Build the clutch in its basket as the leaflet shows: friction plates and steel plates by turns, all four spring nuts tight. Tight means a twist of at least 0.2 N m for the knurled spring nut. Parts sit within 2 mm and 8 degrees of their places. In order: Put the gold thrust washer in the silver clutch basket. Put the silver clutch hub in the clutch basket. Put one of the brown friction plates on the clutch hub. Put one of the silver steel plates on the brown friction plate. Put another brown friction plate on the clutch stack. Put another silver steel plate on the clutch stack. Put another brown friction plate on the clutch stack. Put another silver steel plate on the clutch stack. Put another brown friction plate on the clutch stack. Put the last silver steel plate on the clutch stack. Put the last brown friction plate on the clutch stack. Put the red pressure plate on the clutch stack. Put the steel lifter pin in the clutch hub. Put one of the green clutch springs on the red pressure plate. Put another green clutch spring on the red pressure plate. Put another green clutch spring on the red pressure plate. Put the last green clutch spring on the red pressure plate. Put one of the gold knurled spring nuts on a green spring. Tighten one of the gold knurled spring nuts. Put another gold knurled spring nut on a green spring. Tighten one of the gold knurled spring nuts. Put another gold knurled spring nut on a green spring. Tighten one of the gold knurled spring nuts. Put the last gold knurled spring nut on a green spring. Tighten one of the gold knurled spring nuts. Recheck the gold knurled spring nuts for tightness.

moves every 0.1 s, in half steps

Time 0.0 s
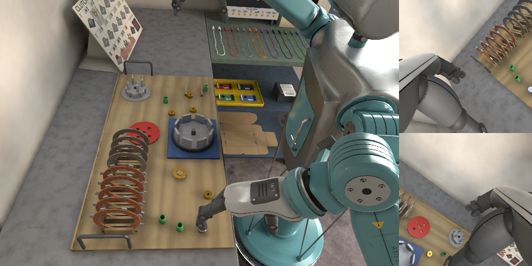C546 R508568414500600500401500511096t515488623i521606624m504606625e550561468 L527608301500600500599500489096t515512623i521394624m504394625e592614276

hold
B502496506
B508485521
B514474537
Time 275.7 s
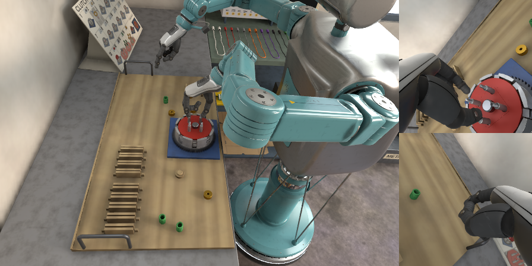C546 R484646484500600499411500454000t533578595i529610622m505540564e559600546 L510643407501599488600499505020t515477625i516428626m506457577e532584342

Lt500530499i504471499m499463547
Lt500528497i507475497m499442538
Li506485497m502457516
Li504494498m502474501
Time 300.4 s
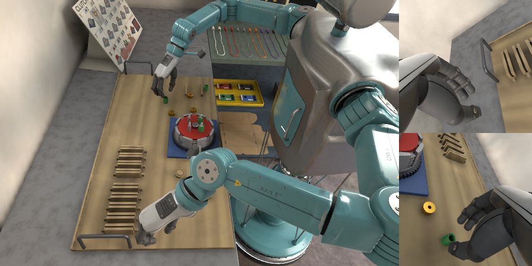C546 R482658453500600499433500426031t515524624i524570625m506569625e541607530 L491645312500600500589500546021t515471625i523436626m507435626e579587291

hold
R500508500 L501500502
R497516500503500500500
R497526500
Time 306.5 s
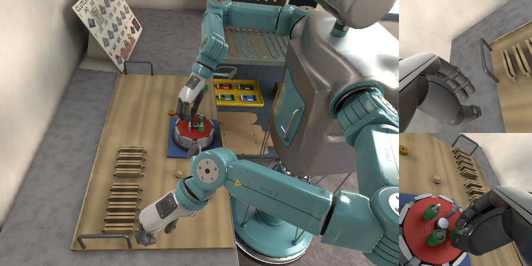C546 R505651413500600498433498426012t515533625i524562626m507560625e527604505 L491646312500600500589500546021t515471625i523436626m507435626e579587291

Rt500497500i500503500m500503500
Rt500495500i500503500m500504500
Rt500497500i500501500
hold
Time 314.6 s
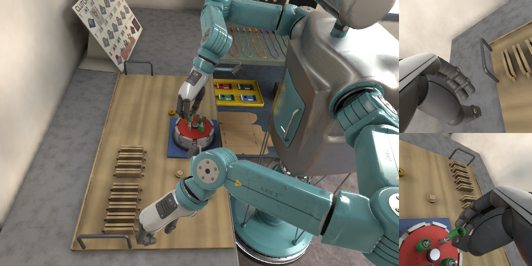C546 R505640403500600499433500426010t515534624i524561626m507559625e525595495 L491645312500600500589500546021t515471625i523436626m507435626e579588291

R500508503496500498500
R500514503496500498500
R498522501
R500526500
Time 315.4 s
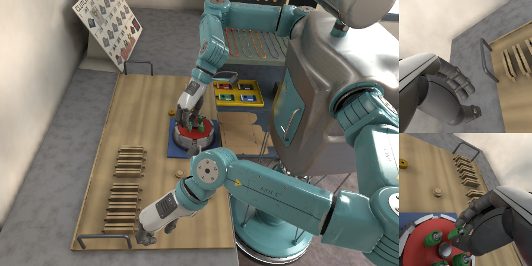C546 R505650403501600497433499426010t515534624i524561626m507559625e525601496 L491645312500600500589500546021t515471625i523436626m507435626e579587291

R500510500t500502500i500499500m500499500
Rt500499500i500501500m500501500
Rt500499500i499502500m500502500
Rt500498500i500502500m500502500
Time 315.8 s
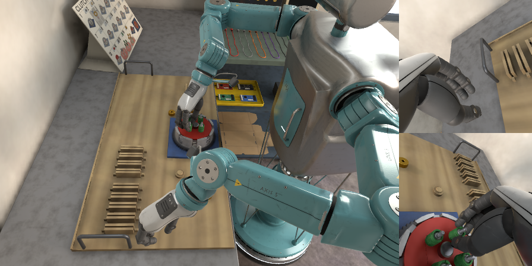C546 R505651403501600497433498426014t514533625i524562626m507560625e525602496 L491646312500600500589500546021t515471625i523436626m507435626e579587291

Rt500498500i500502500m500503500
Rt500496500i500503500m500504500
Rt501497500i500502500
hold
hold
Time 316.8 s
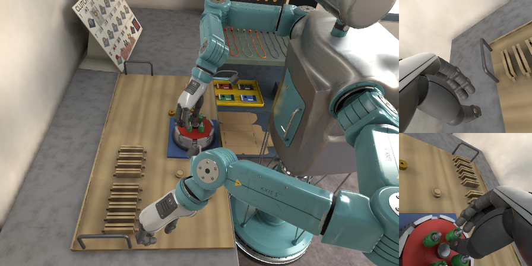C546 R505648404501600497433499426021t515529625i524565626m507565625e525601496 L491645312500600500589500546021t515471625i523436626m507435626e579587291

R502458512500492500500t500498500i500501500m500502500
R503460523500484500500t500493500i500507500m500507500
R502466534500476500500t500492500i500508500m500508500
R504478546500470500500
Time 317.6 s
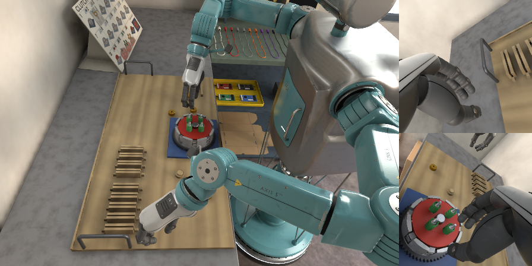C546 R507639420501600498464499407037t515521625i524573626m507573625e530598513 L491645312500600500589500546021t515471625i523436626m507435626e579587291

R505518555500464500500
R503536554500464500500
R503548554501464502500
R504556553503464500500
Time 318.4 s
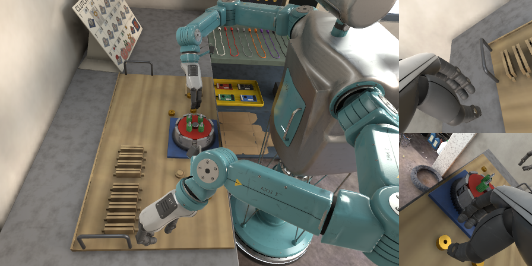C546 R509659442500600499514499401037t515521625i524573626m507573625e539611526 L491645312500600500589500546021t515471625i523436626m507435626e579587291

R501532514502490499500
R499516506
hold
hold
hold
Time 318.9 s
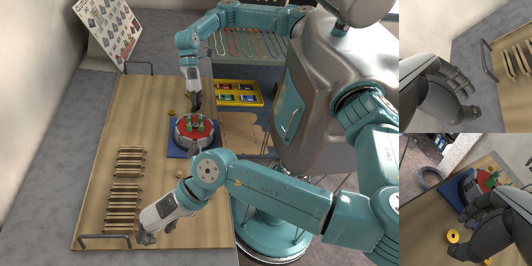C546 R509663444501600500518500402037t515521625i524573626m507573625e540613526 L491645312500600500589500546021t515471625i523436626m507435626e579587291

R502510499500500503500e498496501
R502522496
R502526496
R502524499
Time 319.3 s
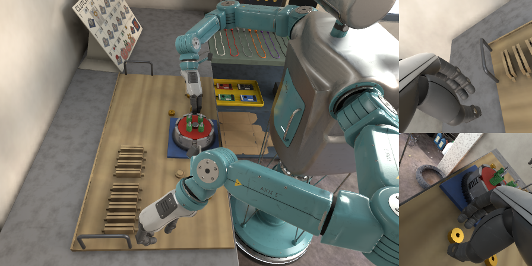C546 R509667443500600500518500402037t515521625i524573626m507573625e540614526 L491645312500600500589500546021t515471625i523436626m507435626e579588291

R500514500
hold
hold
Rt500505500i500495500m500497500
Rt500507500i500493500m500495500
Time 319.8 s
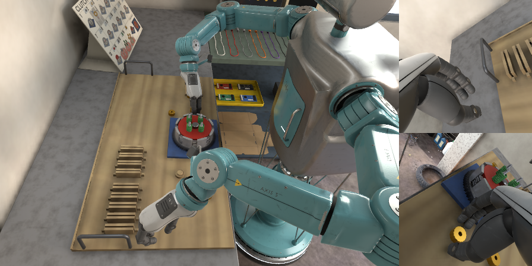C546 R509669443499600500518500402033t515523625i524571626m507571625e540614526 L491645312500600500589500546021t515471625i523436626m507435626e579588291

Rt500507500i500493500
Rt500506499i500493499m500495500
Rt500505500i500493500m500495500
Rt500505500i500494500m500495500
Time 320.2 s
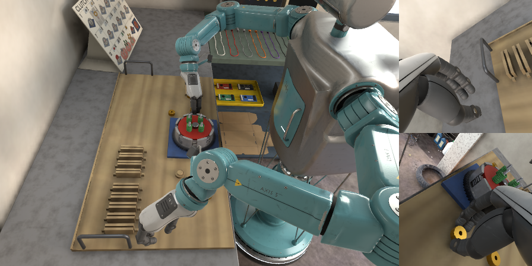C546 R509668443499600500518500402020t515529625i524563626m507565625e540614526 L491645312500600500589500546021t515471625i523436626m507435626e579588291

Rt500499500i500500499m500495500
Rm500495500
Rt501506498i499495499m499499499
Rt501512497i499492499m499499498
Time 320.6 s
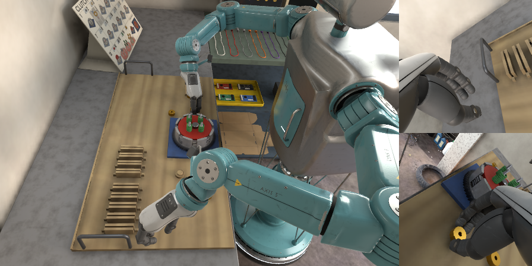C546 R509668443499600500518500402019t515528625i524562625m506563625e540614526 L491646312500600500589500546021t515471625i523436626m507435626e579588291

Rt501510498i499494500m500500499
Rt501510498i499494499m500498499
Rm500497499
R500502500i499493498
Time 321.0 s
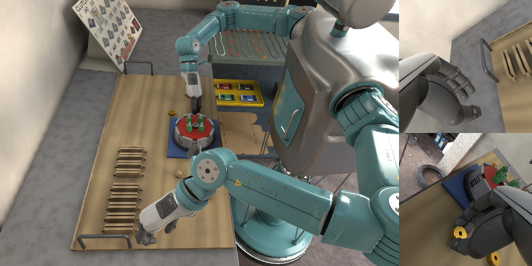C546 R509668443500600500518500402018t515530624i524562626m506563625e540614526 L491645312500600500589500546021t515471625i523436626m507435626e579588291

Rt501510498
hold
hold
R500494500t502511497
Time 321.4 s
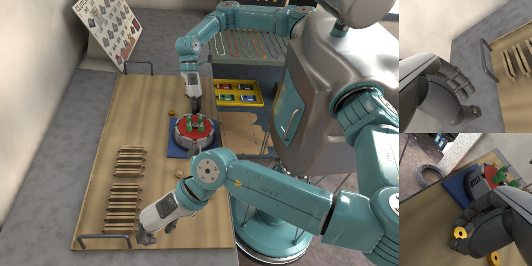C546 R509668443499600500518500402017t514530625i525561626m506563625e540614526 L491645312500600500589500546021t515471625i523436626m507435626e579588291

R500482497i498493498
R501462489500498500500m500497499
R502444480500494500500i498492497
R505430468500492500500t502511497
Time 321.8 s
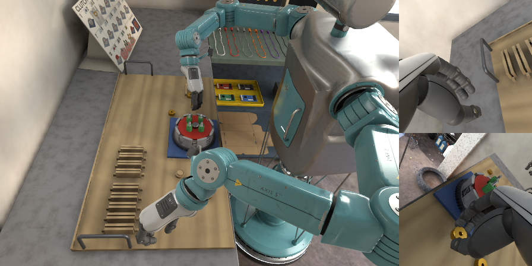C546 R509659440500600500521500402017t514530625i524561626m506563625e538612525 L491645312500600500589500546021t515471625i523436626m507435626e579588291

R507422458500490500500
R508420453500488500500e470460460
R509426447500486500500e470460453
R511444437500482500500t502512497e468470441
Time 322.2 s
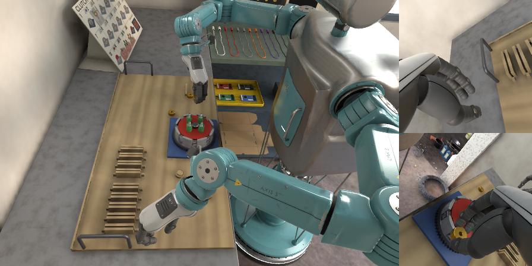C546 R511643429499600500530500405017t514530625i524561626m506563625e532604517 L491645312500600499589500546021t515471625i523436626m507435626e579587291

R512464429500480500500i499491498m500496499
R512486426500480500500
R512502432500484500500
R509512454500488500500
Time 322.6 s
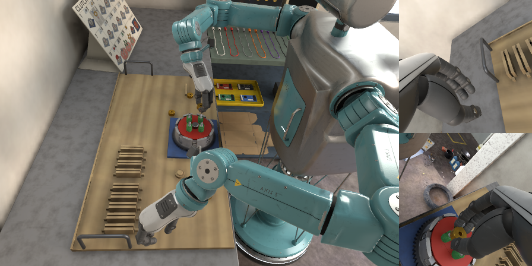C546 R514641414500600500543500410017t514530625i525561626m507563625e526602502 L491646312500600499589500546021t515471625i523436626m507435626e579587291

R504514476
R502510490498498501500
R500504497
hold
hold
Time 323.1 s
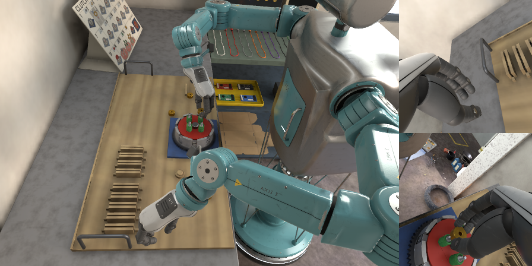C546 R514643412499600500544500410017t514530625i525561626m507563625e526603499 L491645312500600500589500546021t515471625i523436626m507435626e579587291

R498500501502500499500
hold
R500502500502500496500
R501502502503500495500
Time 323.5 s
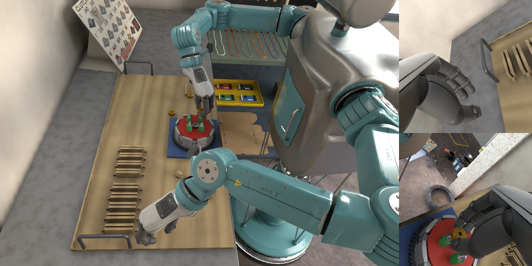C546 R514643413500600500544500410017t514530625i525561626m507563625e525603498 L491645312500600500589500546021t515471625i523436626m507435626e579587291

R501504502t503512497i498491497m500497499
hold
R500502500
hold
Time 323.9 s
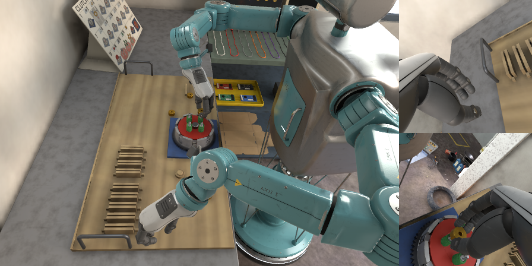C546 R514643413502600502544501410017t515530625i525561626m507563625e525604498 L491645312500600500589500546021t515471625i523436626m507435626e579587291

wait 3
R501502502
R501506502
R500508500
R500508500
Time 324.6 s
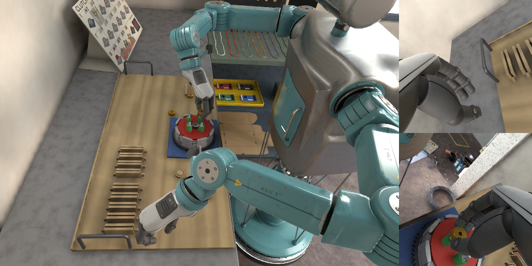C546 R515644413502600502544501410017t515530625i525561626m507563625e525604498 L491645312500600500589500546021t515471625i523436626m507435626e579587291

R500510500
R500508500
R500508500
hold
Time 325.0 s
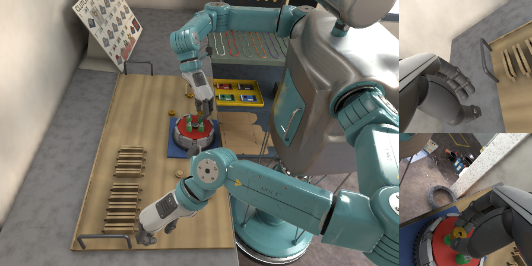C546 R515646413502600502544501410017t515530625i525561626m507563625e526605498 L491645312500600500589500546021t515471625i523436626m507435626e579587291

hold
R498502501503542500500t504513496i498490496e505482529
R498502501504584502500t504515496
R500502503503596503500
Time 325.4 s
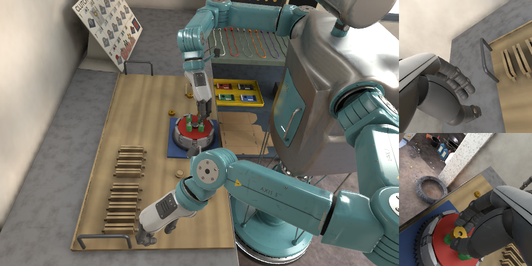C546 R514646413502600503516503401017t515530625i525561626m507563625e527602503 L491646312500600500589500546021t515471625i523436626m507435626e579587291

R501502502500594503500
R501502502501592502500i497489496m500496499e503478510
R501502502501592502500
R500502500503596503500
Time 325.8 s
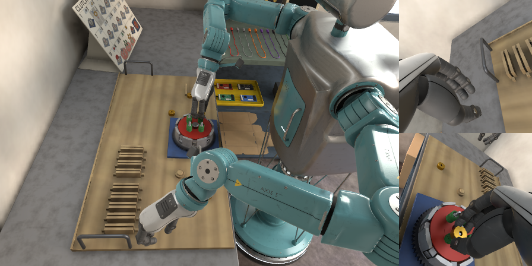C546 R515646413503600503450504413017t515530625i524561626m507563625e527597506 L491646312500600500589500546021t515471625i523436626m507435626e579587291

R500502500503602503500
R500502500503610503500
R500502500503614503500e482492404
R500502500504608505500t503511497i498491497m499497499e488486396
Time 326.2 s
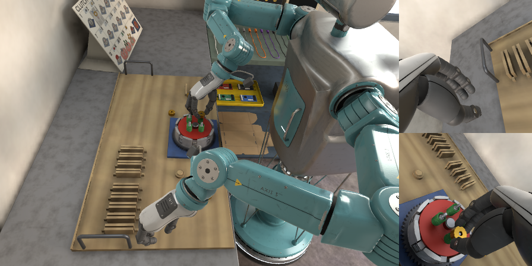C546 R514646413503600502403503474017t515530625i524561625m507562625e524595491 L491645312500600499589500546021t515471625i523436626m507435626e579588291

R501500502503574503500t501504499i499497499m500499500
R501502502503532500500t500499500i500501500m500501500
R501506502503508500500i500501500m501502500
R501510502503496500500t500499500i500502500m500502500e500496500
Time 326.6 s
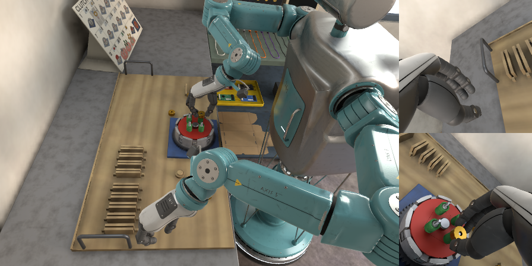C546 R514647413502600502400502507019t515528625i524562626m507563625e523594482 L491645312500600500589500546021t515471625i523436626m507435626e579588291

R500510500499458498500t500498500i500502500m500503500e503494536
R500504500497416497500t500496500i500503500m500503500e507496582
R500500503497392497500t500497500
R500502497497386497500m501505501
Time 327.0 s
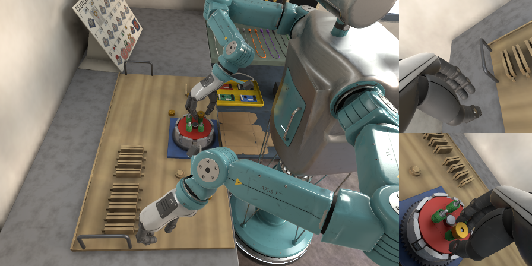C546 R515648414502600503405503468024t515526625i525567626m506563624e525594495 L491645312500600499589500546021t515471625i523436626m507435626e579587291

R501502494497392497500e518508573
R500500497497400497500m501505501e514492550
R498496501495406497500t500501500i500500499m500501500
R497498500495410497500m499499500
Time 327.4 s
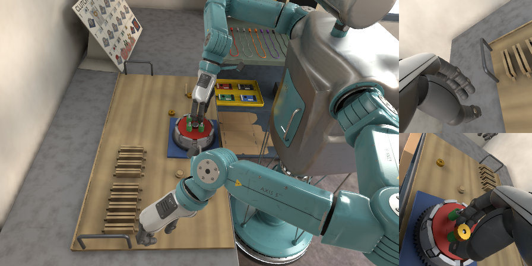C546 R515648413502600503463504407028t515525625i524567625m507569626e528594507 L491645312500600500589500546021t515471625i523436626m507435626e579588291

R496498498497412497500t500504500i499497500m499497500
R499500498497406497500t500507500m499494500e491552469
R500500500497402497500i500496501m500494500
R503500500497426497500t500506500i500501500m500495500
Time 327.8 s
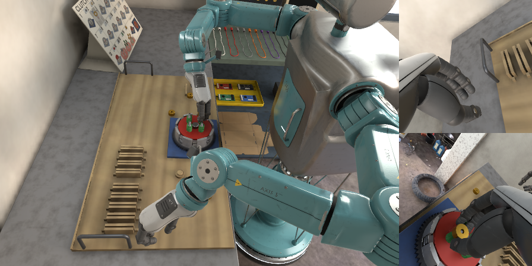C546 R514648413502600502529502404019t515530625i524565626m506563626e526603501 L491645312500600499589500546021t515471625i523436626m507435626e579587291

R504502499499464498500t500504499i500496499m501500500
R503502500501518502500t500509497i499494498m500499498
R503504500505568503500t501513495i499492497m500496497
R501502502505592503500t502514495i499493498m500495497
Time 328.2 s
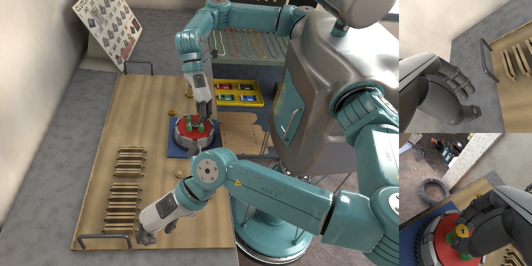C546 R514648413502600502522502402017t514532624i524564625m506563625e526603502 L491645312500600500589500546021t515471625i523436626m507435626e579587291

R501502502503590503500
R500500500500586503500m500494498e506452513
R503500500501586502500
R502500499501588502500
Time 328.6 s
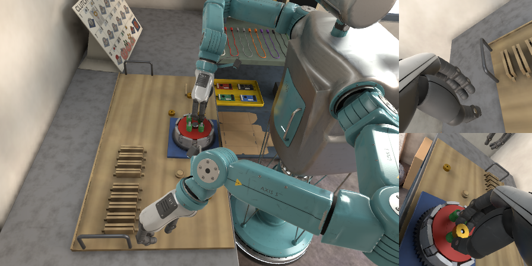C546 R515648413502600503458504409017t514532624i525564625m506563625e528594507 L491645312500600500589500546021t515471625i523436626m507435626e579587291

R500500500503594503500
R500500500503604503500e483486434
R499500498503612503500
R499500498503614503500
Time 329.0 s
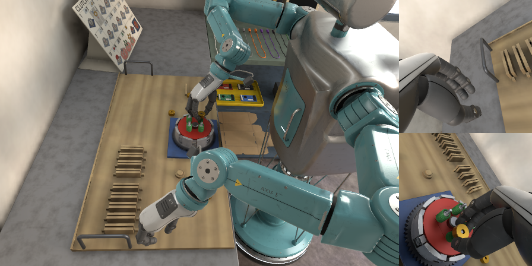C546 R515648413503600502407503462014t514533624i524562625m507562625e525592494 L491646312500600500589500546021t515471625i523436626m507435626e579588291

R500500500503596503500t502506498i499497499m499497499e493498405
R500500500503556503500t501500500i500501500m500501500
R498500501501520502500t500499500i500502500m500502500
Rt500499500i500502500m500502500
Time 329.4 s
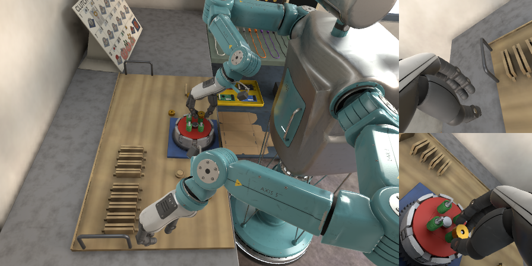C546 R515648413502600502400501507018t515530624i524564625m506563625e524592481 L491645312500600500589500546021t515471625i523436626m507435626e579587291

Rt500499500i500502500m500502500
Rt500499500i500503500m500503500
Rt500499500i500502500m500502500
hold
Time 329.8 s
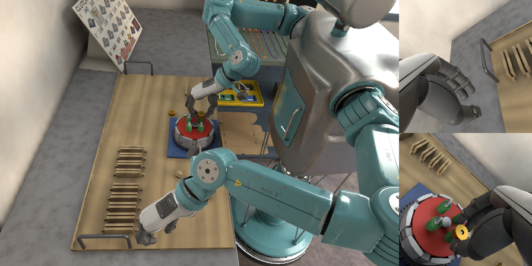C546 R514648413502600502400501507024t515528624i524567625m506566625e524592481 L491645312500600500589500546021t515471625i523436626m507435626e579587291

R499500498
R499498498499484498500
R500498497499440498500
R500500500497404497500
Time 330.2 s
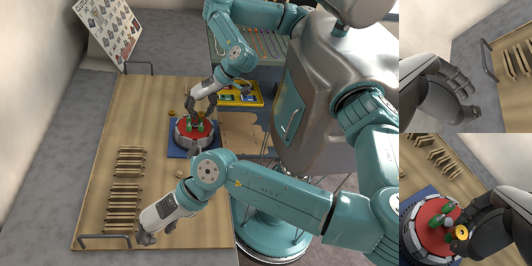C546 R514648413502600503402502479023t515527624i524567625m506564624e524591486 L491645312500600500589500546021t515471625i523436626m507435626e579587291

R500502500497390497500e514504597
R499504498497390497500m501504501
R500504497499396496500m501504501e517496566
R500500500497404497500
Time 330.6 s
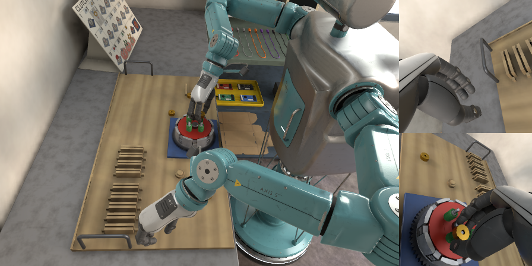C546 R514648413502600504438504421025t515527624i524567625m506567625e527592504 L491646312500600500589500546021t515471625i523436626m507435626e579587291

R500498500496412495500t500499500
R499498498496416495500
R497498500497414497500t501503500i499497500m500497500
R500500500497408497500t501505500i499495500m500496500e490558472
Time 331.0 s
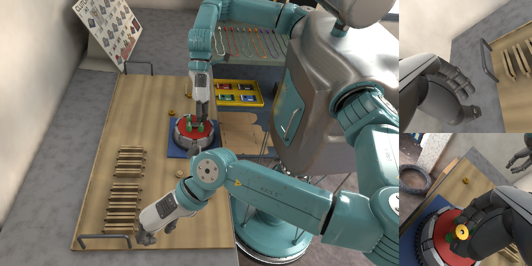C546 R514648413502600503506503400022t515528624i524566625m507566625e527596505 L491646312500600500589500546021t515471625i523436626m507435626e579587291

R500500500497404497500m500496500
R502502499497432500500t500499500i500499500m500501500
R504502499500474500500t500503499i500496499m500501500
R504502502503530500500t500509497i499494498m500499499
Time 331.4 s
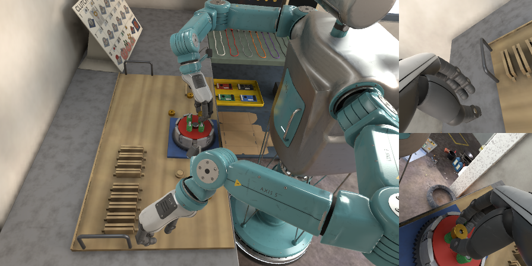C546 R514647413502600502543501410020t515529624i524565626m506563624e525603498 L491646312500600500589500546021t515471625i523436626m507435626e579587291

R501502502504576502500t501513496i499493498m500497499
R500504503503592503500
R500502500503590503500t503511497e509454531
R500500500503586503500e505446509
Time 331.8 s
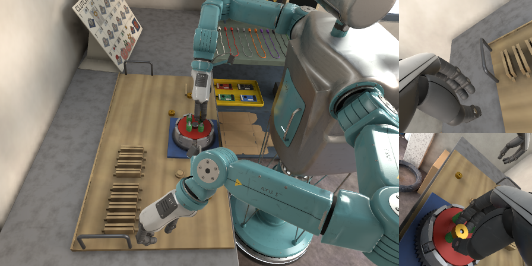C546 R514648413502600503477504403017t514531623i524564625m507563624e527597506 L491645312500600500589500546021t515471625i523436626m507435626e579587291

R502500499501586502500
R502502499501586502500t503510497
R499502498501592502500e489482458
R499500498503602503500
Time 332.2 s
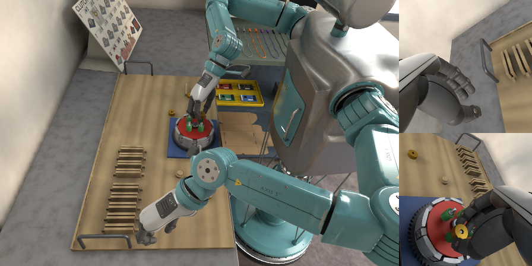C546 R515648413503600503422504437017t514531624i524564625m507562624e527590502 L491645312500600499589500546021t515471625i523436626m507435626e579587291

R499500498503610503500
R499500498503614503500e487492395
R499502498503596503500t502506498i499497499m499499499
R499502498503552503500t501501500i500499500m499500500
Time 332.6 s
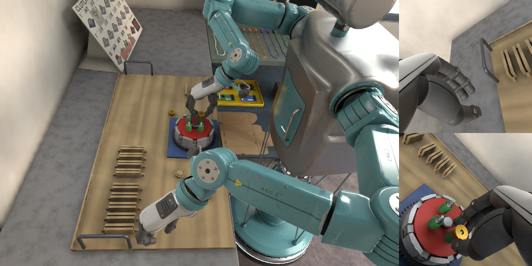C546 R514648413502600502400502500018t513530624i524563625m506562624e524589483 L491645312500600499589500546021t515471625i523436626m507435626e579587291

R500500500503518500500t501500500i500501500m500501500
Rt501499500i500503500m501502500
Rm501502500
hold
Rm500501500
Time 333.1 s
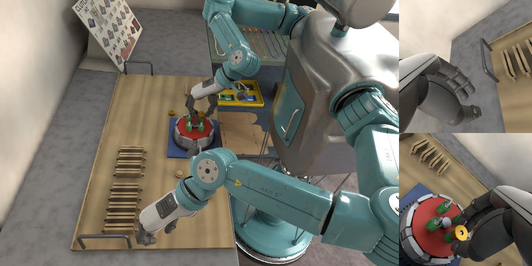C546 R514648413502600503400502508023t513527624i524566625m507564624e524589481 L491645312500600500589500546021t515471625i523436626m507435626e579587291

R500500500499480498500
R499502498499436498500t501501500
R498502501497402497500e508502593
R501502502497388497500
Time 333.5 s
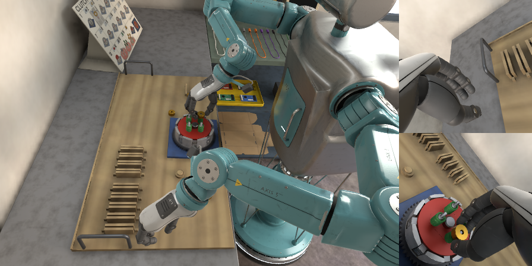C546 R514648413502600503405503468021t514528624i524566625m506562623e525589492 L491645312500600500589500546021t515471625i523436626m507435626e579587291

R499502498497390497500
R499502498497400497500m500502501e516498561
R501500502496408495500
R500498500496414495500
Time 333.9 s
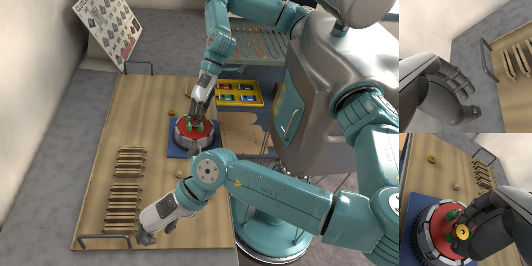C546 R515648413502600503453504412023t514528624i524566625m506566625e528589505 L491646312500600500589500546021t515471625i523436626m507435626e579588291

R499500498497416497500m500499500
R499500498497414497500t501502500i500498500m500498500e493550488
R500500500497408497500t501503500i500496500m500496500e489572470
R500500500497404497500t501499500
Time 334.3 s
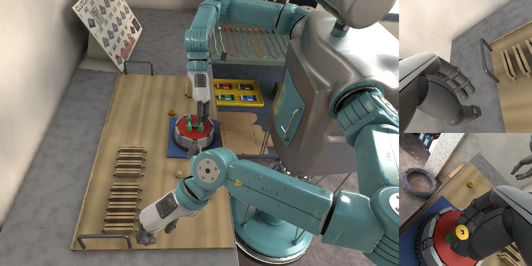C546 R514648413502600503515503401020t515529624i524565625m506564625e527599503 L491645312500600500589500546021t515471625i523436626m507435626e579587291

R502502499499432498500t501500500i499500500m500501500
R503502500500474500500t500505499i499497499m500501500
R503502503501528502500t501511498i499495499m500499499
R501502502503574503500t501512497i500494498m500497498
